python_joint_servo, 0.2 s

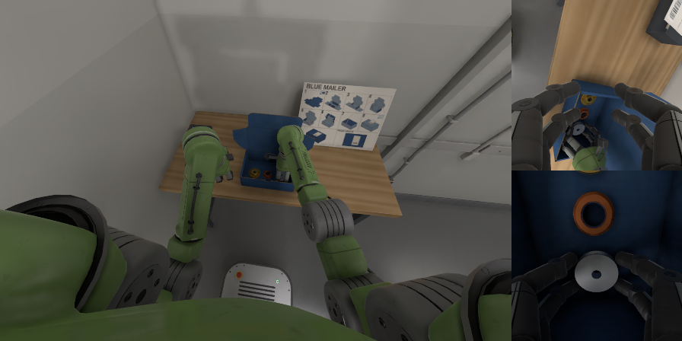R joints -17 5 72 16 38 -114 55, 555 -51 889, 0 0 -100, 100 -1 0, 44, tips 19 -30 147, 18 30 147, -18 30 147, -18 -30 146. L joints -9 -48 87 95 45 -139 -102, 443 175 1070, 45 7 -89, 83 33 44, 39, tips 18 27 147, 18 -27 147, -18 -28 147, -18 27 147. Torso joints 742. Base. Head 8 56. Camera 103 11 1577, 55 8 -83, 14 -99 0
right.servo_j([-0.301, 0.095, 1.250, 0.288, 0.657, -1.993, 0.967])
right.gripper.move(0.044)
right.move_thumb(0.019, -0.030, 0.147)
right.move_index(0.018, 0.030, 0.147)
right.move_middle(-0.018, 0.030, 0.147)
right.move_ring(-0.018, -0.030, 0.146)
left.servo_j([-0.157, -0.839, 1.519, 1.665, 0.784, -2.425, -1.781])
left.gripper.move(0.039)
left.move_thumb(0.018, 0.027, 0.147)
left.move_index(0.018, -0.027, 0.147)
left.move_middle(-0.018, -0.028, 0.147)
left.move_ring(-0.018, 0.027, 0.147)
torso.move(0.742)
base.move(0.000, 0.000, 0.000)
head.move(0.141, 0.977)

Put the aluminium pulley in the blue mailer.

right.gripper.move(0.059)
right.move_thumb(0.018, -0.038, 0.147)
right.move_index(0.018, 0.038, 0.147)
right.move_middle(-0.018, 0.038, 0.147)
right.move_ring(-0.018, -0.037, 0.146)
left.move_middle(-0.018, -0.027, 0.147)
